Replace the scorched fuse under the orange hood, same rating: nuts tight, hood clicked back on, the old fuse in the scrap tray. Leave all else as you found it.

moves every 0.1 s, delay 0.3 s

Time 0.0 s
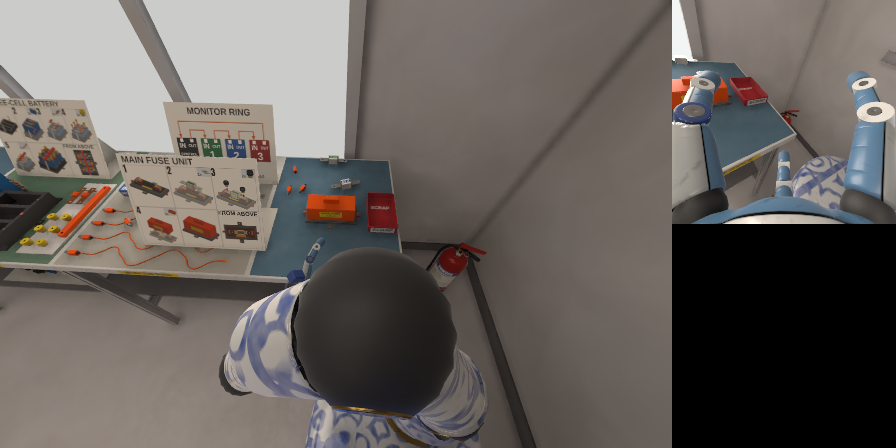C553 R504617306567510574570524433142t500418647i571541647m429541647e505541260

hold
Rt500506500i495497500m505497500
Rt500512500i490494500m510494500
Rt500511500i490494500m510494500
Rt500509499i491495499m509495499
Rt500506500i491495500m509495500
Rt500505500i490495500m510495500
Rt500506500i490494500m510494500
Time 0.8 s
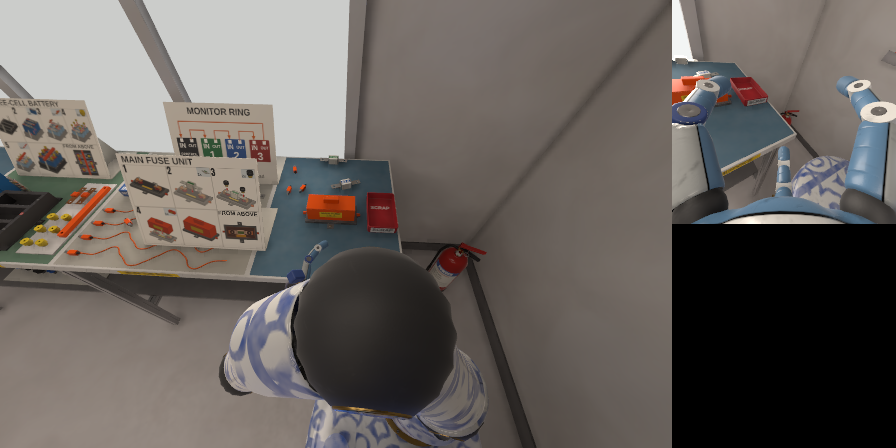C553 R504617306567510574570524433124t500430647i561535647m439535647e505541260

Rt500507500i490494500m510494500
R501500500t500508500i491494500m509494500
R504500501501503503500t500508500i496498500m504498500
R508501503503506507500t500508500i496498500m504498500
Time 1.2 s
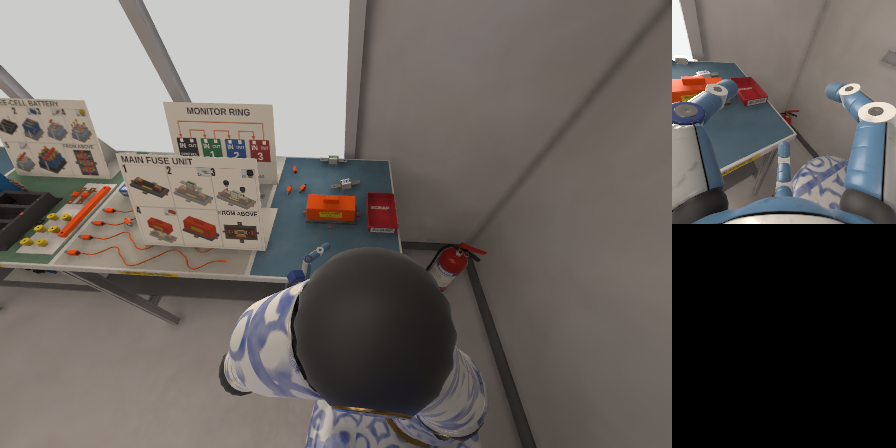C553 R504617306567510574570524433102t500437647i549529647m451529647e505541260

R513502504506510511500t500508500
R518503504508514516500t500501500i493496499m507496499
R522504505511518520500t500499500i499500500m501500500e514495510
R526505505515522523500t500501500i499499500m501499500e516495512
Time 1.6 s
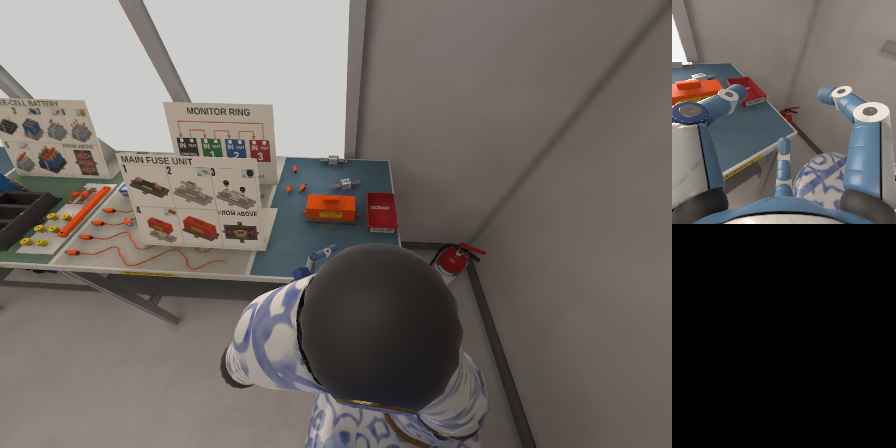C553 R507617307570513570564531430086t500447647i543525647m457525647e506541260

R528507504519527525500t500504500i502501500m498501500e518494510
R530508501523532526500e520494509
R531508499526536527500e524493507
R531508498530540527500e526493504
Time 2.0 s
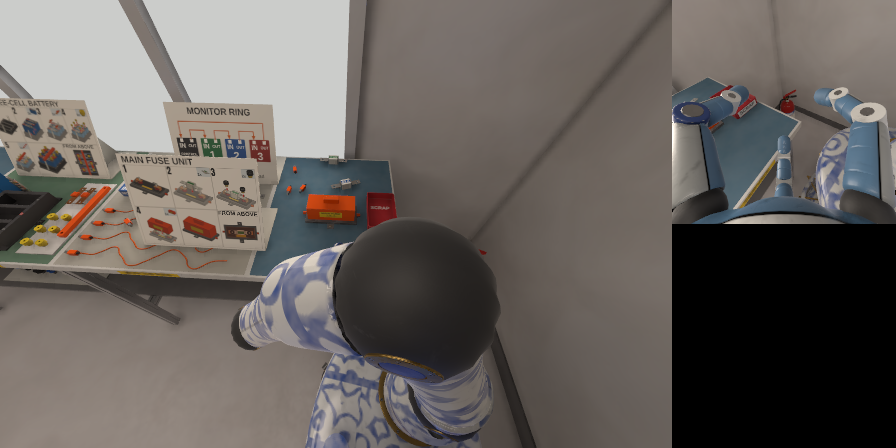C553 R517620309582526551527560425080t500449647i540523647m460523647e511539264

R529509496533545525500e527493502
R526509495536551522500e527494499
R523508496538555520500e527495495
R520507497540560517500e527495491
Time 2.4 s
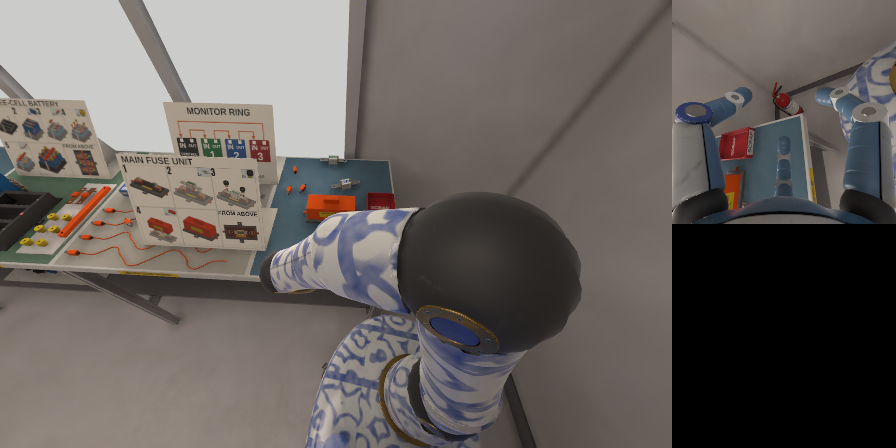C553 R531624307587547516462584461080t500452647i541524646m459524646e521536267

R517505499539563513500
R515503502538567510500
R514501507536568508500
R511499522537569509500
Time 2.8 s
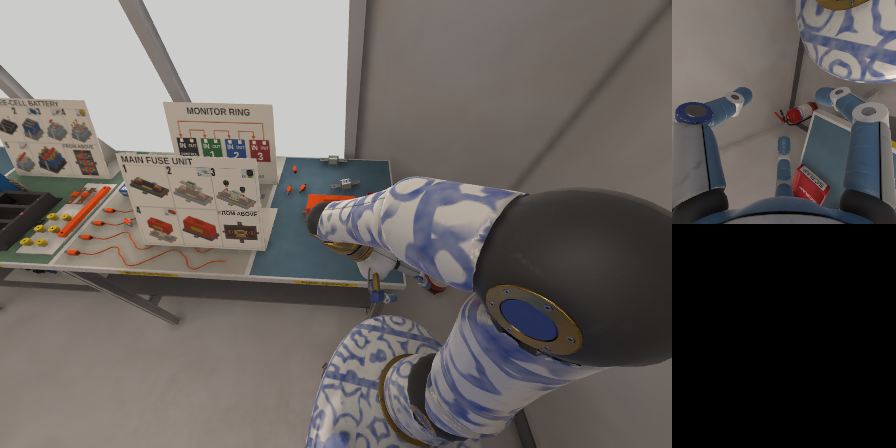C553 R540628305567572481446564555080t500452647i541524646m459524646e533533265

R511496540539568509500e510499482
R517489551539566509500e505499483
R526481553538565510500e503499482
R534474551536563510500e501500482
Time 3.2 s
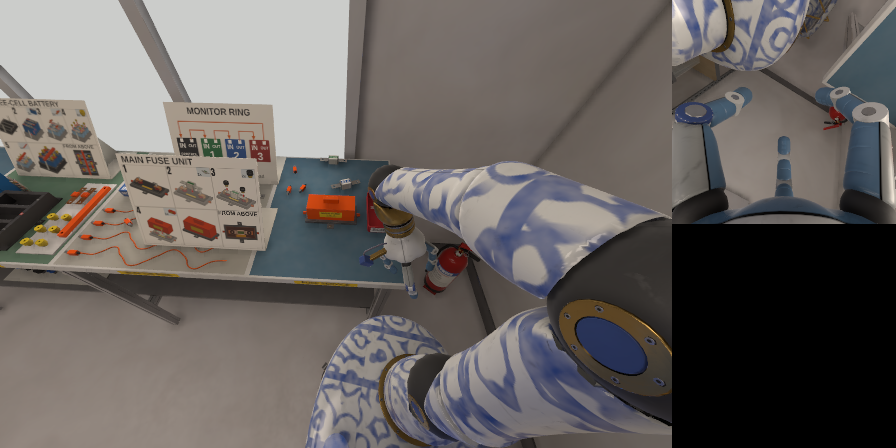C553 R544629312529593477528514595080t500452647i541524646m459524646e542532258

R541469546533559511500e498501483
R545465539531554511500e496501484
R547462531529549511500e495500485
R547462523527544510500e494501487
